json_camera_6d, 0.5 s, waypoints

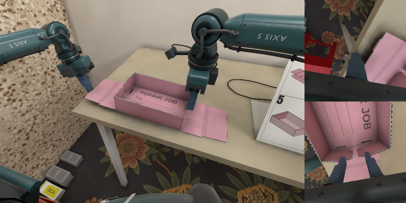R 122 -3 446, 1 73 68, 33 -64 69, 43. L -248 -51 573, 25 77 59, 96 -12 -25, 0. Base. Head 17 42. Camera 368, 0 -74 -67
{"right": {"position": [0.122, -0.003, 0.446], "rotation": [-0.945, -0.220, 0.244, 0.328, -0.644, 0.691], "gripper": 0.043}, "left": {"position": [-0.248, -0.051, 0.573], "rotation": [0.127, -0.627, 0.769, 0.960, -0.117, -0.254], "gripper": 0.000}, "base": [0.000, 0.000, 0.000], "head": [0.303, 0.741]}

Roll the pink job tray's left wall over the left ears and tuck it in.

{"right": {"position": [0.124, 0.006, 0.455], "rotation": [-0.944, -0.215, 0.249, 0.328, -0.636, 0.698], "gripper": 0.045}, "left": {"position": [-0.235, -0.048, 0.571], "rotation": [0.125, -0.626, 0.770, 0.961, -0.116, -0.251], "gripper": 0.000}, "base": [0.000, 0.000, 0.000], "head": [0.303, 0.741]}
